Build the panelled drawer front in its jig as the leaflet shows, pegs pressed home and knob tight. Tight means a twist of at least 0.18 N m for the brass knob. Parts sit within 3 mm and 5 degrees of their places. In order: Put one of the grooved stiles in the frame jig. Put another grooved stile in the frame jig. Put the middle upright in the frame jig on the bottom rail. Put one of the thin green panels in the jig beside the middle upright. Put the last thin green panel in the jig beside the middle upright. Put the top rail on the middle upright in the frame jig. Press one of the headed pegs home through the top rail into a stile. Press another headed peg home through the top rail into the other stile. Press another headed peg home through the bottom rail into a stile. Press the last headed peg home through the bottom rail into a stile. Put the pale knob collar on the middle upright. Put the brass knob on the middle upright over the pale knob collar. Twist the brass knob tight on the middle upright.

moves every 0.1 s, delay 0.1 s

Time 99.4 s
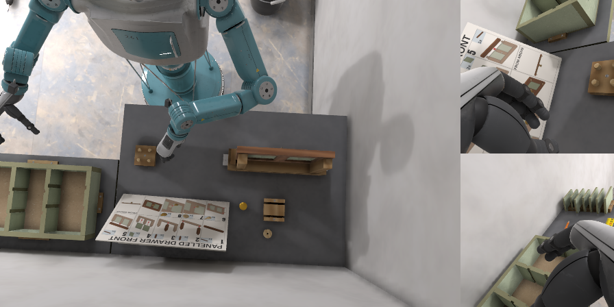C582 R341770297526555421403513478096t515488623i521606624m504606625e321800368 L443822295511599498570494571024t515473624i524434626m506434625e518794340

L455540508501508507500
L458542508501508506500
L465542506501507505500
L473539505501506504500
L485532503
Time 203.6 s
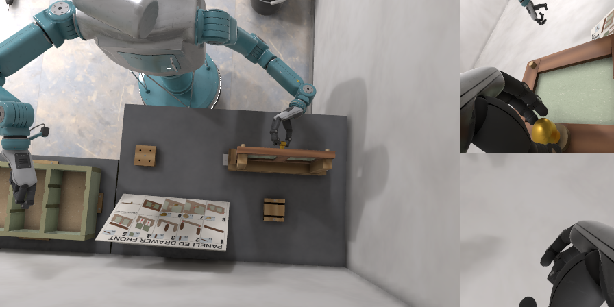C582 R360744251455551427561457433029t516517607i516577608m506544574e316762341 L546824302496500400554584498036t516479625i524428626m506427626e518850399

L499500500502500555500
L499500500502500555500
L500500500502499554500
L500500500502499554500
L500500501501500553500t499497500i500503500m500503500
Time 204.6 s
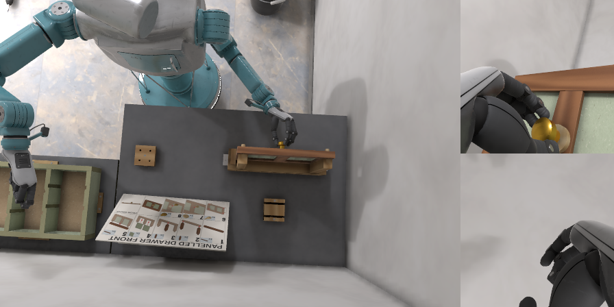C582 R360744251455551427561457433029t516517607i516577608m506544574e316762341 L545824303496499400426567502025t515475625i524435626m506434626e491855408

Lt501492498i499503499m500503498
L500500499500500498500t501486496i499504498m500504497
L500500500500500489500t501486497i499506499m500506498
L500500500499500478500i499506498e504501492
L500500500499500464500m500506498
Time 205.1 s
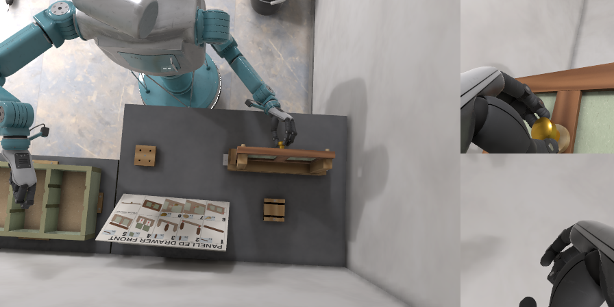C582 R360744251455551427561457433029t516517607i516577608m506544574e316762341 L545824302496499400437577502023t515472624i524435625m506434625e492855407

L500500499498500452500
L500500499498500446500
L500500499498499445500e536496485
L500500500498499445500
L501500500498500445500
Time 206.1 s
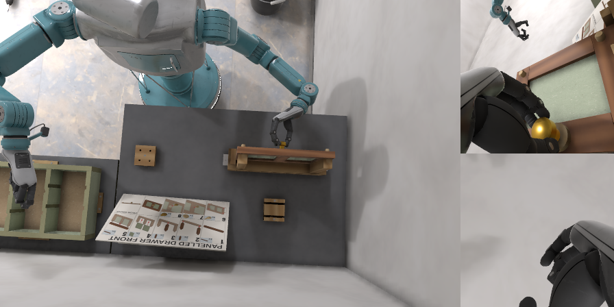C582 R360744251456551427561457433029t516517607i516577608m506544574e316762341 L546824302496499400595530496023t516472624i524435625m506434625e527845400

L501500500498500446500e522483509
L501500499498500446500t499487497
L500500499498499445500
L500500500498499445500
L500500500498500446500
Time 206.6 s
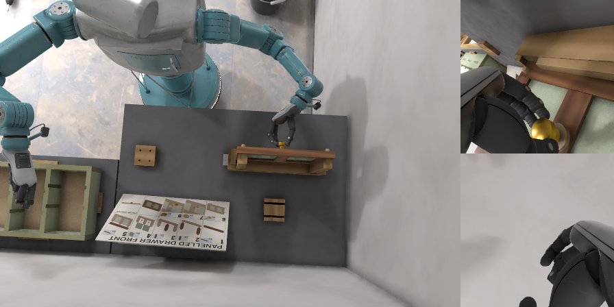C582 R360744251455551427561457433029t516517607i516577608m506544574e316762341 L546824302496499400577436498023t515472624i524435625m506434625e536836406

L500500500498500446500e506489514
L500500500498499447500t500490497i499504499m500505498
L500500500498499456500t500496499i500502500m500502500
L500499500499500467500t500501500i500499500m500499500
L500499500499500482500i500499500
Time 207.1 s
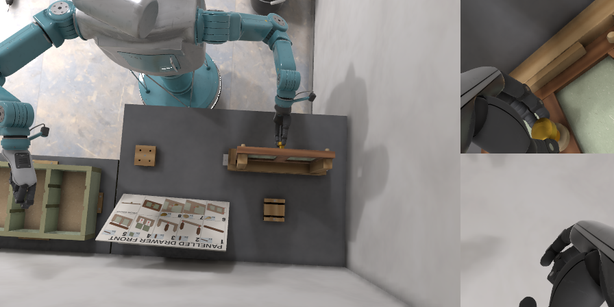C582 R360744251455551427561457433029t516517607i516577608m506544574e316762341 L546824302495499400503400501024t515474624i524434625m506434625e539831412

Lt499502500i500498500m500498500
L501500500500499499500t500502500i500498500m500498500
Lt500505500i500495500m500495500
Li500496500
Lt500503500
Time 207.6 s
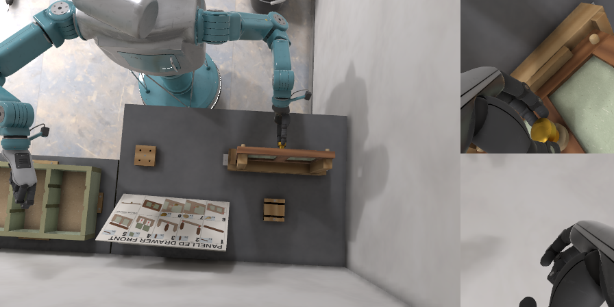C582 R360744251455551427561457433029t516517607i516577608m506544574e316762341 L546823302496499400496400501035t515478625i524429625m506428625e538831413

Lt500501500
L499501500
hold
hold
hold
L500500500500500511500
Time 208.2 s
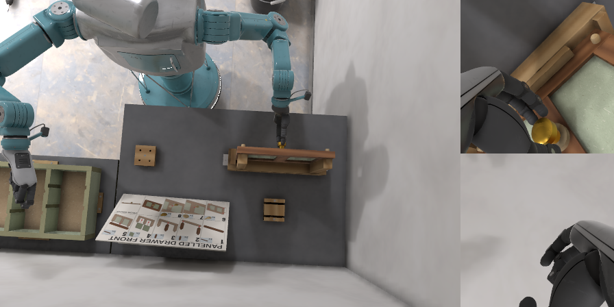C582 R360744251455551427561457433029t516517607i516577608m506544574e316762341 L546824302496499400496400501036t515479625i524428625m506428625e538831413

L500500500501500524500
L501501500502501539500
L500501500502501549500
L500500500502500554500
L500500500502500555500
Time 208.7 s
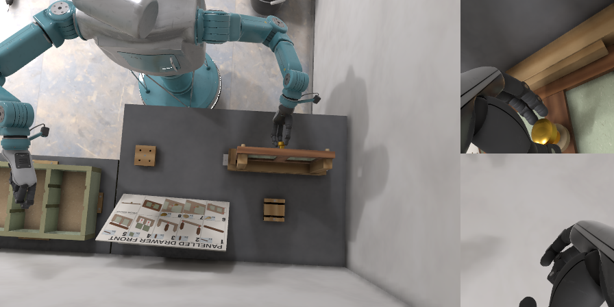C582 R360744251455551427561457433029t516517607i516577608m506544574e316762341 L546824302496499400555416498036t515479625i524428625m506428625e537834408

L500500500502501555500
L499500500502501554500
L499500500502500554500e482518486
L499500500502500554500
L499500500502501554500
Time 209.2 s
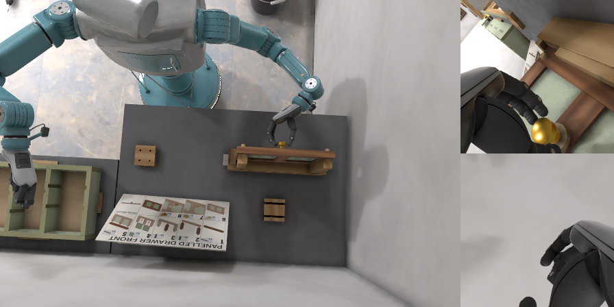C582 R360744251455551427561457433029t516517607i516577608m506544574e316762341 L545824302497500400599511497036t515479625i524428625m506428625e529843401

L500500500502501555500
L500500500502500555500e467520494
L499500500502500554500
L499500500502500554500
L499500500502500554500
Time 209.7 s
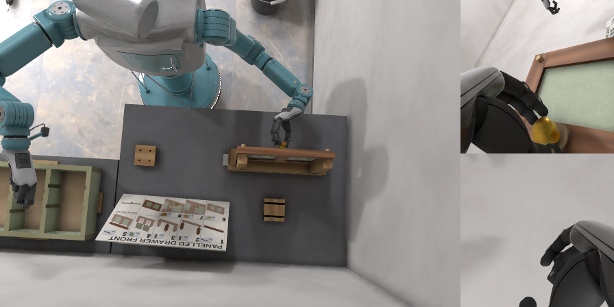C582 R360744250455551427561457433029t516517607i516577608m506544574e316762341 L545824302496500400544590498036t515479625i524428625m506428625e513852399

L500500500502500554500
L500500500502500554500
L499500500502500555500e460506511
L499500500502499553500t500496500i500503500m500503500
L500500501501499543500t500494500i500505500m500505500
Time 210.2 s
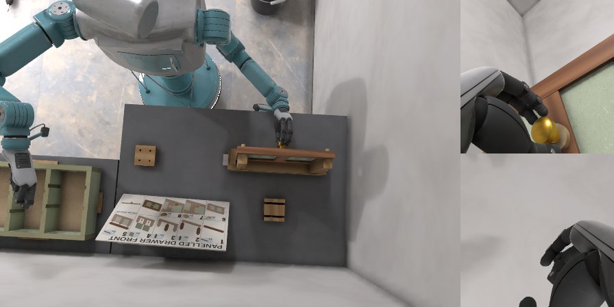C582 R360744251455551427561457433029t516517607i516577608m506544574e316763341 L545824302495500400456590502036t515479625i524428625m506428625e493856405

L500500501501500531500i500505500m500505500
L500500500501500517500t500495500i500505500m500505500
Lt500495500i500505500m500505500
Lt500498499i499501499m500501499
Lt501493498i499503499m500503498
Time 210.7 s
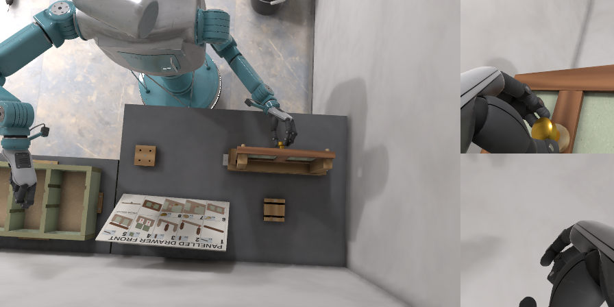C582 R360744251455551427561457433029t516517607i516577608m506544574e316762341 L545824302496500400426567503025t515473625i524434626m506433626e491855408

L500500500500500498500t501488496i499505498m500506497
L501500500499500489500t501487497i499506499
L501500500499500477500i499507498m500507498
L500500499498500462500
L500500499498500451500
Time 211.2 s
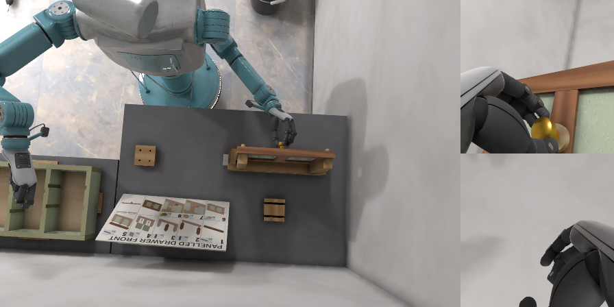C582 R360744251455551427561457433029t516517607i516577608m506544574e316763341 L545824302496500400443582502023t515472624i524434625m506434625e494856405

L500500499498500446500i499506499m500506498
L500500500498500445500e537495485
L500500500497500445500
L500500499498500445500
L501500499498500445500
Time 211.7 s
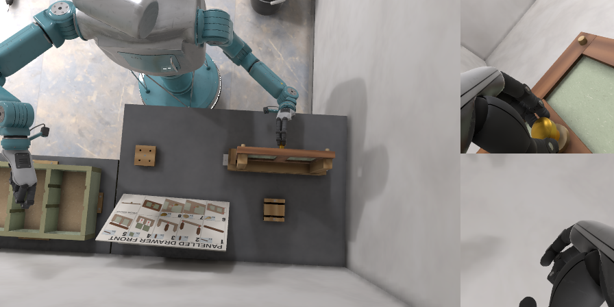C582 R360744250456551427561457433029t516517607i516577608m506544574e316763341 L545824302496499400545589498023t515472624i524435625m506434625e512852399

L501500500498500445500
L501500500498500445500e534481500
L500500500498500445500
L500500500498500445500
L500500499498500445500
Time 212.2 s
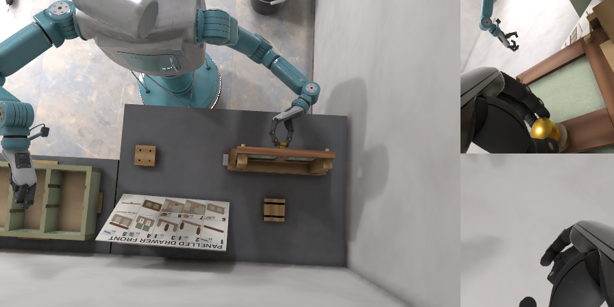C582 R360744251455551427561457433029t516517607i516577608m506544574e316762341 L545824302496499400600509496023t515472624i524435625m506434625e530842400

L500500499498500446500e519483511
L500500500498500446500
L500500500498500446500
L500500499498500445500
L500500499498500445500e507489514
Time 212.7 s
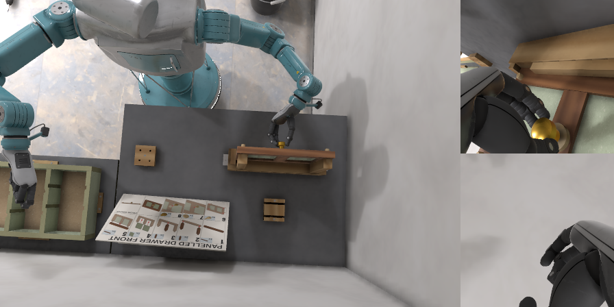C582 R360744251455551427561457433029t516517607i516577608m506544574e316762341 L546824302495500400561421497023t515472624i524435625m506434625e538834407

L500500500498500448500t500490498i500504499m500504499
L500500500498500457500t500497500i500501500m500501500
L500500499499500469500t500501500i500499500m500499500
L500500499499499483500i500498500m500498500
Lt500501500i500498500m500498500
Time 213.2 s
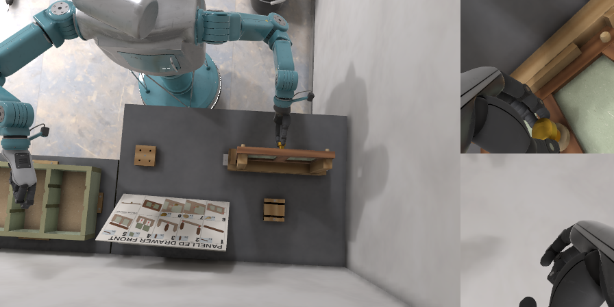C582 R360744251455551427561457433029t516517607i516577608m506544574e316762341 L545824302495500400497400500026t515474625i524433626m506433625e539831412

Lt500502500i500498500m500497500
Lt500505500i500495500m500495500
L500500500500500502500m500497500
L500500501501500511500t500503500m500498500
L501501501501500523500
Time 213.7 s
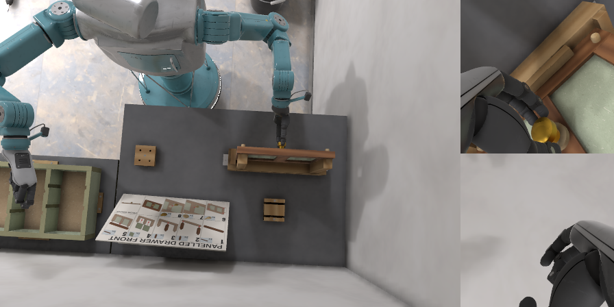C582 R360744251455551427561457433029t516517607i516577608m506544574e316762341 L545824302496500400503400500036t515479625i524428626m506428625e539831412

L501501500502500538500
L500501500502500549500
L500500500502500554500
L500500500502501555500
L500500500502501555500
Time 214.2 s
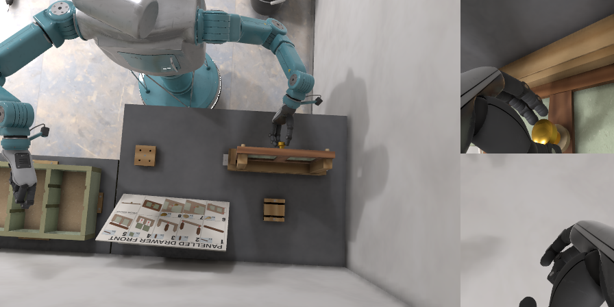C582 R360744251455551427561457433029t516517607i516577608m506544574e316762341 L546824302496500400577436497036t515479625i524428626m506428625e537836406

L500500500502500554500
L499500500502500554500e482518486
L499500500502500555500
L499500499502500555500
L500500499502500554500
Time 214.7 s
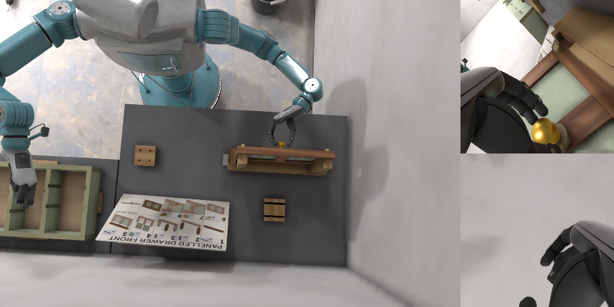C582 R360744251455551427561457433029t516517607i516577608m506544574e316762341 L545824302496500400598522496036t515479625i524428626m506428625e527844400

L499500500502500554500e467520494
L499500500502500554500
L499500500502500554500
L499500500502500554500
L499500501502500555500
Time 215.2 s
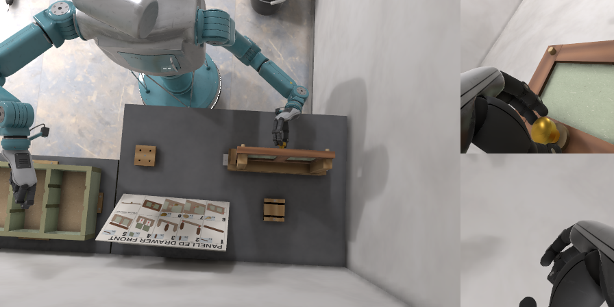C582 R360744251455551427561457433029t516517607i516577608m506544574e316762341 L545824302496500400535594499036t515479625i524428626m506428625e509853400

L500500501502499555500
L500500500502499554500e460505511
L500499500502500552500t500495500i500504500m500503500
L500499500501500543500t500493500i500506500m500505500
L500500501501499532500t500493500i500506500m500505500
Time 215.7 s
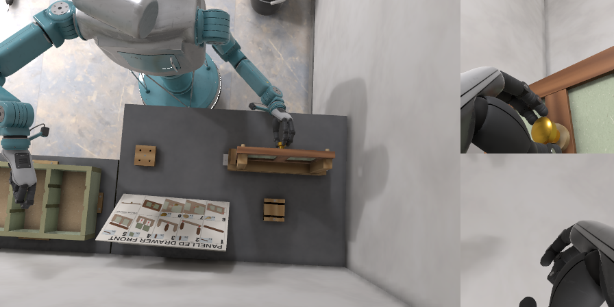C582 R360744251455551427561457433029t516517607i516577608m506544574e316762341 L545824302495500400442581503032t515477625i524430626m506429625e492855407

L500501500501499517500t500494500i500506500m500505500
Lt500499500m500505500
L500500500500500500500t500496499i499503499m500502499
Lt501491497i499504498m500503498
L500500500500500498500t502486496i499506498m500505497
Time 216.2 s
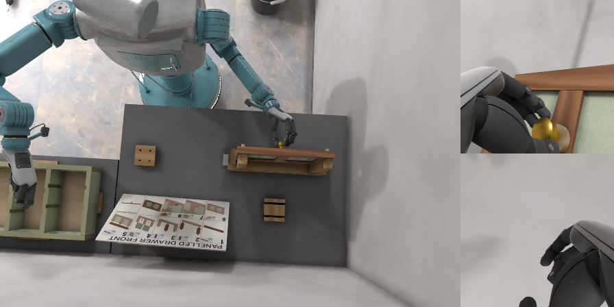C582 R360744251455551427561457433029t516517607i516577608m506544574e316762341 L545824302496500400426567503024t515473625i524434626m506433626e490855408

L500500500500500490500t502486496i499507498m500506498
L500500500499500478500
L500500499498500464500
L500500499498500452500
L500500499498500446500t500487497e531499483
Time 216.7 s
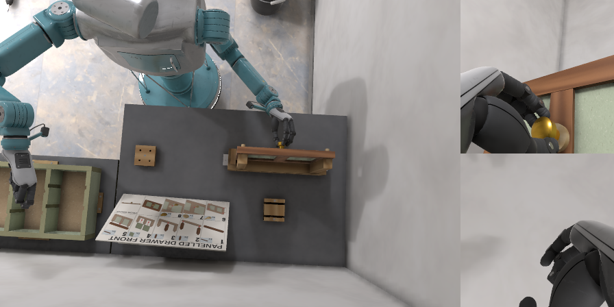C582 R360744251455551427561457433029t516517607i516577608m506544574e316762341 L545824302496500400457590501022t516472624i524434625m506434625e496855403

L500500500498500445500
L501500500498500445500
L501500499498500445500
L500500499498500445500e540485494
L500500500498500445500
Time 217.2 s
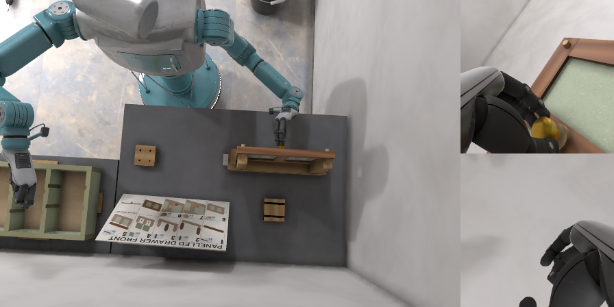C582 R360744251456551427561457433029t516517607i516577608m506544574e316762341 L545824302496499400561579497022t516472624i524434625m506434625e516851398

L500500500499500445500
L500500500499500446500e531482505
L500500499498500446500
L501500499498500445500
L501500500498500445500
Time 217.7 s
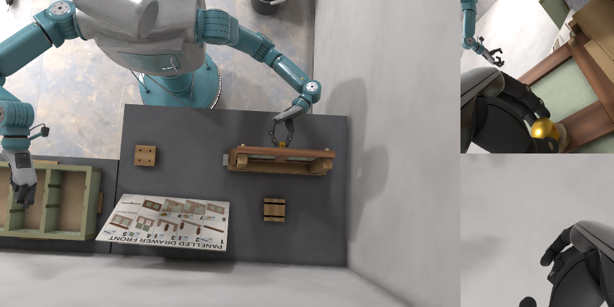C582 R360744251455551427561457433029t516517607i516577608m506544574e316763341 L546824302496499400599491496022t515472624i524435625m506433625e532841401

L500500500498500446500
L500500499498500446500e512486513
L500500500498499446500
L500500500498499446500
L500501500498500447500t501489497i499505499m500505498
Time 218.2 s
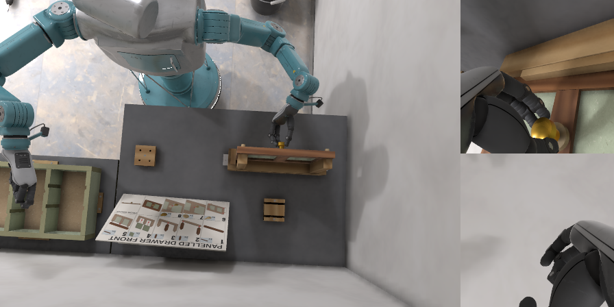C582 R360744251455551427561457433029t516517607i516577608m506544574e316763341 L545824302496499400546411499022t515472625i524435625m506434625e538833409

L500500499499500455500t500496499i500502499m500502499
L500500499499499467500t499500500i500499500m500499500
L501500500499499482500t499501500i500498500m500498500
L500500500500500494500t500501500i500498500m500498500
L500500500500500499500t500502500i500498500m500497500
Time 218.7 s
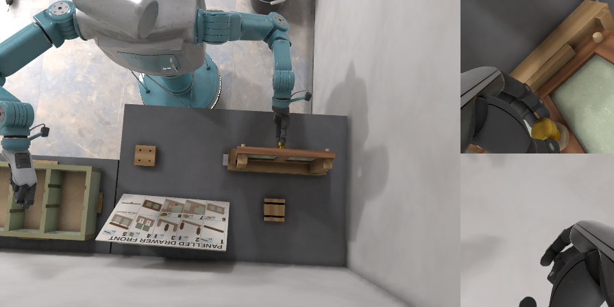C582 R360744251455551427561457433029t516517607i516577608m506544574e316763341 L546824302496500400497400501026t515474625i524433625m506432625e539831412

Lt500505500i500495500m500495500
Lm500496500
L500500500500500501500m500498500
L500500500500500509500
L501500500501500520500
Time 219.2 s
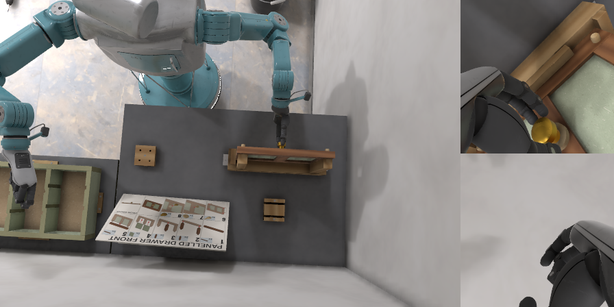C582 R360744251455551427561457433029t516517607i516577608m506544574e316762341 L545824302496500400498400501036t515479625i524428625m506428625e539831412

L501501500502500535500
L500501500502500547500i499500500
L500500500502500554500
L500500500502501555500
L500500500502501555500
